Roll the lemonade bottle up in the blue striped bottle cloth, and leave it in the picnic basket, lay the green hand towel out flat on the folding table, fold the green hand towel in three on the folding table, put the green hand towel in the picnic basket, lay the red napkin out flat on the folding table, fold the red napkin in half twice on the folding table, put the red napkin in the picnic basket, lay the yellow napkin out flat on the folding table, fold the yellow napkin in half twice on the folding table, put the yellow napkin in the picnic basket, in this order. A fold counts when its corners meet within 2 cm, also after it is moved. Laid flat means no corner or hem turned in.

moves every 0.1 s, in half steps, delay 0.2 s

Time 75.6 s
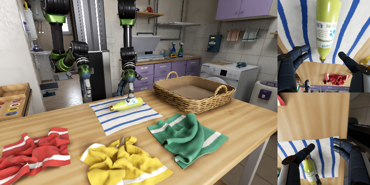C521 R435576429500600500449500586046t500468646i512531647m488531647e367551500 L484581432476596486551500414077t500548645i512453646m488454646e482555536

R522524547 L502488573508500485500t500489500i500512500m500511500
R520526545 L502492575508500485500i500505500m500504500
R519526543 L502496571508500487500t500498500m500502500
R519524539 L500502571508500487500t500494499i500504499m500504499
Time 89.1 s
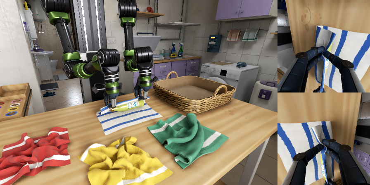C521 R468584411478591536454458578000t500493644i512503646m488503646e410550460 L504584434478591537546543422000t500507645i512495646m488496646e489550508

hold
hold
R502500498505500503500 L502502498504500501500
R503504495509500505500 L503504495509500505500
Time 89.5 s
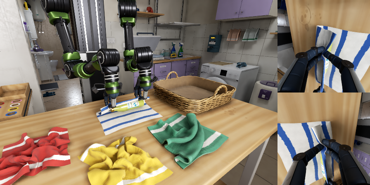C521 R468584411478591536454458578000t500493644i512503646m488503646e410550461 L504584434478591537546542422000t500507645i512495646m488496646e489550508

R505506491511500506500 L507506491511500506500
R507508491512500508500 L506508489511500506500
R507508491512500508500 L506508489511500506500
R507506491511500506500 L505506491511500506500
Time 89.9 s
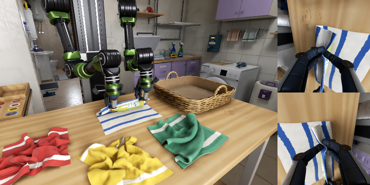C521 R468585410476588540455453576000t500493644i512503646m488503646e412549459 L505584433477588540545547424000t500507645i512495646m488496646e490549506

R503504495509502505500 L503504493509500505500
L502502498
hold
hold
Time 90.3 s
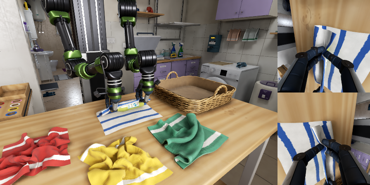C521 R469586409473585545457447573000t500493644i512503646m488503646e415547455 L506586431474585546544553427000t500507645i512495646m488496646e491547501

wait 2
R500502500t500524486i500482490m500483490 L500502500t500482490i500514493m500513493
R500504498t500506495i500499497m500500497 L502504500t500498497i500499498m500498498
R502506498t500485500i500519500m500520500 L502506498498500500500t500517500i500482500m500481500
R502506498498500498500t500478501i500526501m500526501 L502506498t500525501i500477500m500477501
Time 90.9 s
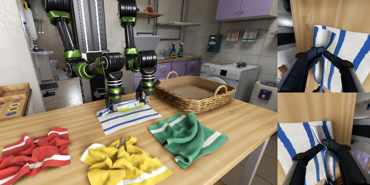C521 R469586409473585546457447573000t500493644i512503646m488503646e415547455 L506586431474585546544553427000t500507645i512495646m488496646e492547501

R501504496t500474502i500527501m500526501 L501506496t500525502i500477501m500476501
R503504495t500485501i500515500m500514500 L503504495498500498500t500513501i500487501m500486501
R503502493498500498500t500494500i500505500m500505500 L503502495t500504500m500494500
R505502493 L505502493
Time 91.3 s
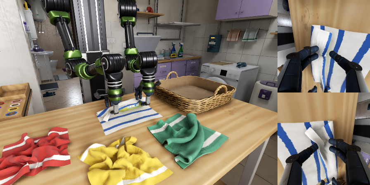C521 R470587408473585545457447573034t500474645i512525647m488525646e415547454 L506587431473585545543553427035t500527645i512475646m488476646e492547501

R505500493t500501500 L505500493498500498500
R505500493498500498500 L505500491
R505500491 L505498491
R505500491 L505498491498500498500
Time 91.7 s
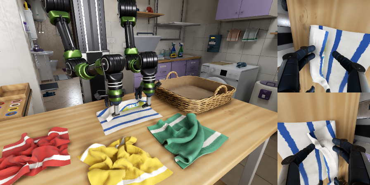C521 R471587407474586545457448574045t500468645i512530647m488530646e416546454 L507587429474586545544552426044t500531645i512470647m488470647e492547500

R505500491496500499500 L505498491496500499500
R505498491493500497500 L507498491495500497500
R506496489491500495500 L508496488491500495500
R508492487489500494500 L510494486489500494500
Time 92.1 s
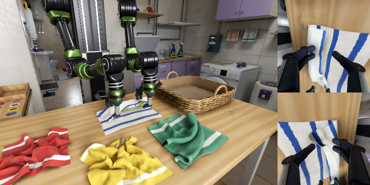C521 R472588405474586544456449574044t500469645i512530647m488530646e417546453 L508587428475586544544550426044t500531645i512470647m488470647e492546499

R510490484487500492500 L510490484487500492500
R510488484484498490500 L508488485484500490500
R508486488482498491500 L506484487482500489500
R503482493482500489500 L503482493482500489500
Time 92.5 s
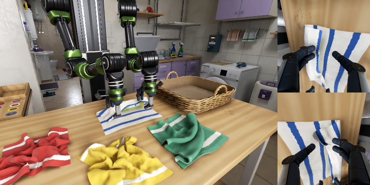C521 R473587403477589539455455577044t500469645i512530647m488530646e416546453 L510587425477589539546545423044t500531645i512470647m488470647e492546499

R500478500478500487500 L500478500478500487500
R499472504475500486500 L499474504475500486500
R497468507473500484500 L497468507473500484500
R495462509473500484500 L495462507473500484500
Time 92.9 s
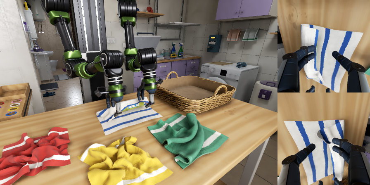C521 R474585401482594530452465581044t500469645i512530647m488530646e414547456 L511585423483594530548535419044t500531645i512470647m488470647e491548502

R494456511473500484500 L495456507473500484500
R492456513475500486500 L495454507475500484500
R494466511482500489500 L495466507482500489500
R495480507
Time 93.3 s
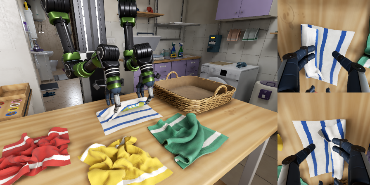C521 R474579401490598516450482585044t500469645i512530647m488530646e409550462 L510579424491598516550518416044t500531645i512470647m488470647e488550509

hold
hold
hold
hold
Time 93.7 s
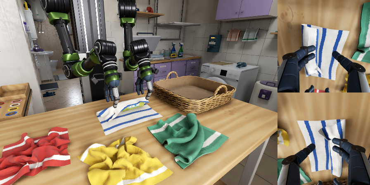C521 R473575402495600508449491586044t500469645i512530647m488530646e407552465 L510575424496600508551509414044t500531645i512470647m488470647e487552513

R471500485495500497500 L472500517491500493500t500504500i500496500m500496500
R446502468493500495500 L444504530482500489500t500509500i500491500m500491500
R426504456489500494500 L425508539473500484500
R421504452489500494500 L423510539471500485500
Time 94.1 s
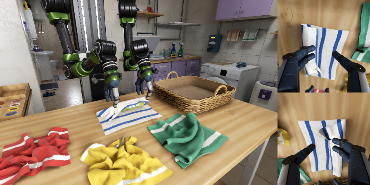C521 R473575402495600507449491586044t500469645i512530647m488530646e406552465 L510575424496600507551508414045t500532645i512469647m488469647e487552514

R425504454491500495500 L434516531475500486500
R438506458493502497500 L445520523482500489500
R459506470 L456528515
R477504486496502499500 L463530510
